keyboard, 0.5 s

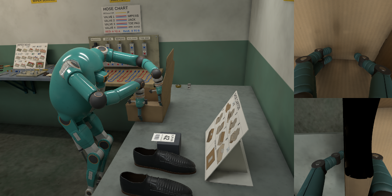R -77 709 1423, 0 100 -4, 21 4 98, 5, tips 0 -2 143, 12 20 147, -12 20 147. L 83 712 1640, 19 98 -6, 22 2 98, 53, tips 0 36 145, 12 -34 147, -12 -34 147. Base. Camera 735, -2 37 93, 100 6 0

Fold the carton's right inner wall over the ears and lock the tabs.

R> d41 r6 s9 x5 L> d43 f1 s11
